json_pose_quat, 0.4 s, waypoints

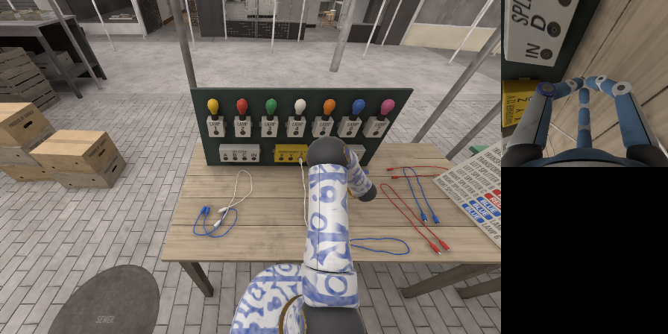R 629 -250 78, 79 0 -61, -61 1 -79, 7, tips 0 -11 145, 11 5 145, -11 5 145. Base. Head 0 46. Camera 21 151 775, 70 0 -72, 0 -100 0
{"arm": {"position": [0.629, -0.250, 0.078], "rotation": [0.311, -0.631, 0.639, -0.311], "gripper": 0.007, "thumb": [0.000, -0.011, 0.145], "index": [0.011, 0.005, 0.145], "middle": [-0.011, 0.005, 0.145]}, "base": [0.000, 0.000, 0.000], "head": [0.001, 0.799]}

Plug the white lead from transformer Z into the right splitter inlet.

{"arm": {"position": [0.590, -0.268, 0.030], "rotation": [0.297, -0.638, 0.646, -0.297], "gripper": 0.004, "thumb": [0.000, -0.009, 0.146], "index": [0.008, 0.005, 0.146], "middle": [-0.008, 0.005, 0.146]}, "base": [-0.001, 0.000, 0.000]}
